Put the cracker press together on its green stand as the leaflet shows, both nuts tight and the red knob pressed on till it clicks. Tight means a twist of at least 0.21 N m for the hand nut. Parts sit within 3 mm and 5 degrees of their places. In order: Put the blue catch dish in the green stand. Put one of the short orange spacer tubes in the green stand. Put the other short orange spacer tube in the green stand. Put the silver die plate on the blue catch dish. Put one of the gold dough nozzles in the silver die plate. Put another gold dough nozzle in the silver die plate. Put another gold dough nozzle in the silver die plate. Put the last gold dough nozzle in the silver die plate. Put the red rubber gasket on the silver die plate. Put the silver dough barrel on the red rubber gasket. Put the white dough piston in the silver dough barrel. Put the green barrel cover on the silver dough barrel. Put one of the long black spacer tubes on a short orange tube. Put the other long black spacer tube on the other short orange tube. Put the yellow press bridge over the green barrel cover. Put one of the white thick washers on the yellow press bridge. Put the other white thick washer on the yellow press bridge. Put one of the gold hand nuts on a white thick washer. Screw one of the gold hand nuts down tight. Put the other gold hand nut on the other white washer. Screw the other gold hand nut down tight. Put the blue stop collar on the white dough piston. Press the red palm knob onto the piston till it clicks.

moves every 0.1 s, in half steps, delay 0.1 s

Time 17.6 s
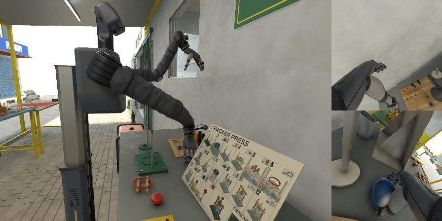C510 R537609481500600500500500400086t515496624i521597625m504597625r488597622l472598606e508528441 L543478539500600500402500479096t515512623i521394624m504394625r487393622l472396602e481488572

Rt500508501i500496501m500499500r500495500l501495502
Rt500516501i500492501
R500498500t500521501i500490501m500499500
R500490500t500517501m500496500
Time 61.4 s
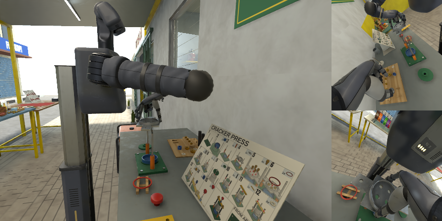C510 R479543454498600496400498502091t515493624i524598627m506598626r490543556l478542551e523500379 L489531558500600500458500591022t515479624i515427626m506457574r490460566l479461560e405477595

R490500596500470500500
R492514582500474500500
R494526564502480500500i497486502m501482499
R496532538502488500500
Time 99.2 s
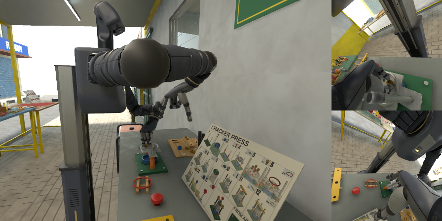C510 R508531408500600500409500542096t515488623i524604625m506606625r490540566l479539559e491490336 L472585480501600497549502587005t514468624i516440626m506455562r490457556l478458550e441552564

Lt500501500i500499500
Lt500502500i500497500
Lt500503500i500496500
Lt500504500i499496500
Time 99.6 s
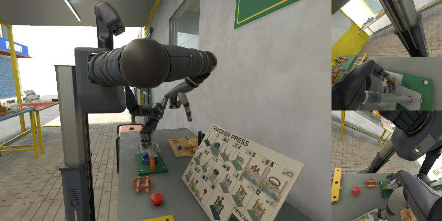C510 R508531408500600500409500542096t515488623i524604625m506606625r490540566l479539559e491490336 L472587480502600496549502587007t514469624i516439626m506455562r490457556l478458550e441552564

L500502500t500508500i499491499m500501505r500502503l500502504
Lt501508500m500501504r500503504l500501503
Lt501508500m500501508r500502506l501502506
Lt501506500i500499500m500500504r500501503l501501502
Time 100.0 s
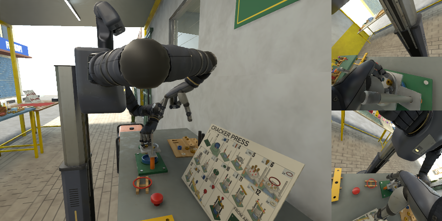C510 R508531408500600500409500542096t515488623i524604625m506606625r490540566l479539559e491490336 L472587480502600497549502587017t514475624i515430625m506456566r490459559l478459553e441552563

Lt501505501i500502501m500500506r500500502l501502503
Lm500500504r500500502l501501503
Li500502500
Lt501502501m500500502r500500502
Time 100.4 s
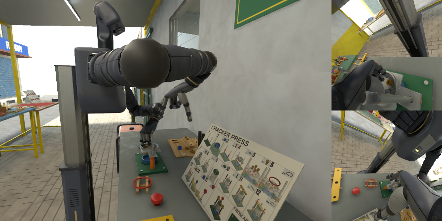C510 R508531408500600500409500542096t515488623i524604625m506606625r490540566l479539559e491490336 L472587480502600497549502587020t515478624i515431626m507457573r490460563l479462558e441552563

Lt501501501r500500502l500500501
Lr500500502
hold
Lt501501500l500499501
Lt501500500
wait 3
Lt500499500
hold
L500498500
L500482500
L506466505t500498500
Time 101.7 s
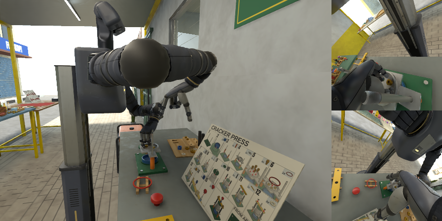C510 R508531408500600500409500542096t515488623i524604625m506606625r490540566l479539559e491490336 L472587480502600497549502587018t515477625i515431625m507457574r490460566l479461560e441552563

L522462522500498500500t500498500
L538468544500494500500
L556480562500492502500
L567492573500490502500t500501500
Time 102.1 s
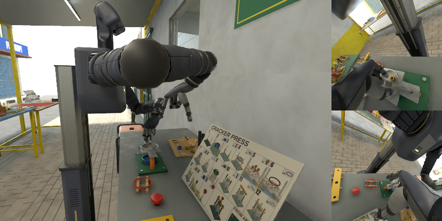C510 R508531408500600500409500542096t515488623i524604625m506606625r490540566l479539559e491490336 L476579485502600497548502588016t515475625i515431625m507457574r490460566l479461560e443549567

L572500580502490500500t500501500
L572506582502490500500
L574508580502490500500
L574510580502490500500
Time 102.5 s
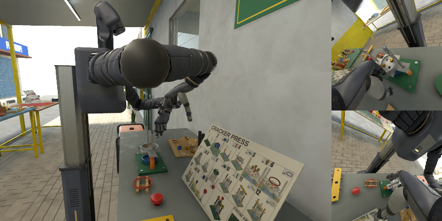C510 R508530408500600500409500542096t515488623i524604625m506606625r490540566l479539559e491490336 L492579503501600497541502591017t515476625i515431625m507457574r490460566l479461560e444542573

L572512582502490500500
L572514582502488500500
L572516580502490500500
L572516580502490500500
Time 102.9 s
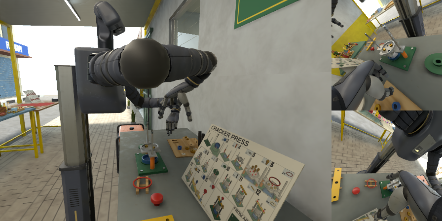C510 R508531408500600500409500542096t515488623i524604625m506606625r490540566l479539559e491490336 L508581521500600498533502594017t515476625i515431625m507457574r490460566l479461560e448538575

L573520578502490498500
L573522578502490498500
L570526579504490500500
L569528575504490500500
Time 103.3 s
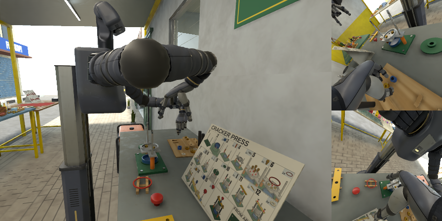C510 R508531408500600500409500542096t515488623i524604625m506606625r490540566l479539559e491490336 L524586539500600498526502597017t515476625i515431625m507457574r490460566l479461560e457536573

L564532567502492500500
L553534556502494498500
L535532536502494498500
L520526520
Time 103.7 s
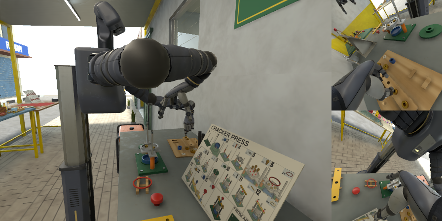C510 R508531408500600500409500542096t515488623i524604625m506606625r490540566l479539559e491490336 L537592554500600499519501598017t515476625i515431625m507457574r490460566l479461560e471531566

L509514509
L502504502
hold
hold
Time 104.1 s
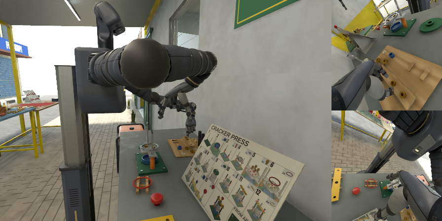C510 R508531408500600500409500542096t515488623i524604625m506606625r490540566l479539559e491490336 L540596557500600499518501598017t515476625i515431625m507457574r490460566l479461560e475529562

hold
hold
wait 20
L500510500
L500522500
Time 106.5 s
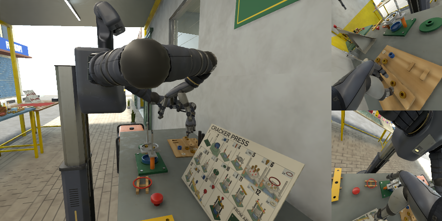C510 R508531408500600500409500542096t515488623i524604625m506606625r490540566l479539559e491490336 L540596557500600500518500598017t515476625i515431625m507457574r490460566l479461560e475530562

L500528498
L500526498t500495500i500504500
L500516500t500494500i500505500
L500506500i500505500
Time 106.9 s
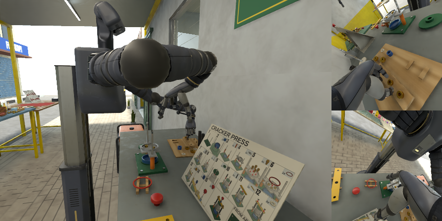C510 R508531408500600500409500542096t515488623i524604625m506606625r490540566l479539559e491490336 L540601556500600500518500598016t515475625i515432625m507457574r490460566l479461560e477530559

Lt500495500i501505500
Lt500496500i501505500
Lt500495500i501505500
Lt500499500i500501500
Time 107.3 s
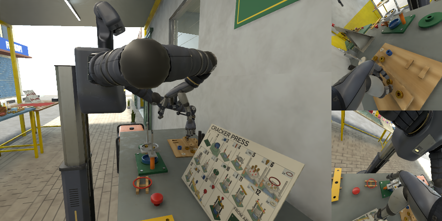C510 R508531408500600500409500542096t515488623i524604625m506606625r490540566l479539559e491490336 L540602556500600500518500598006t515469625i516438626m507457574r490460566l479461560e478530559

Lt500495498i500505498m500500499l500500499
Lt500491497i501509497m500500497r500500497l500500497
Lt501488496i502511496l501500497
L500498500m500500497r500500497
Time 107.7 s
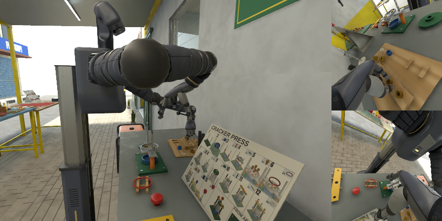C510 R508531408500600500409500542096t515488623i524604625m506606625r490540566l479539559e491490336 L540602556500600500518500598004t515468624i516439625m507457572r490460564l478461558e478530559

L500486500i501511497m500500497r500500497l501499498
L500474500m500500497l501500498
L498470500m500500497r500500497l500500498
L498472500i502511496m500500497r500500497l500500498
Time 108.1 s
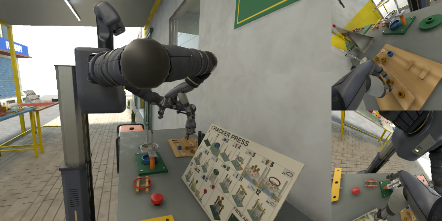C510 R508531408500600500409500542096t515488623i524604625m506606625r490540566l479539559e491490336 L540599556500600500518500598004t515467624i515439625m507457569r490460561l479460555e476530560

L500484500
Lm500500497r500499497l500499498
hold
L500498500
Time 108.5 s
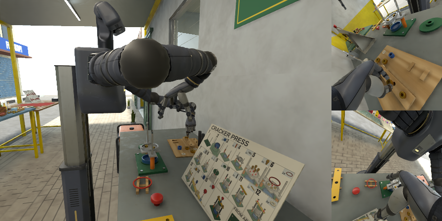C510 R508531408500600500409500542096t515488623i524604625m506606625r490540566l479539559e491490336 L540596556500600500518500598004t515467624i516440625m507456566r490460559l479460553e475530562

L500498500m500499498r500499499l500499498
hold
hold
Lr499499499
hold
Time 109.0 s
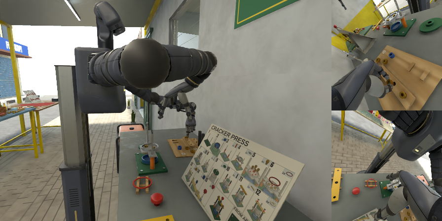C510 R508531408500600500409500542096t515488623i524604625m506606625r490540566l479539559e491490336 L540596556500600500518500598005t515467624i516440625m507455563r490458556l478458551e475530562

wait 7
L494484495500504500500
L489468487500510500500
L479462474500520500500
L468462461500528500500
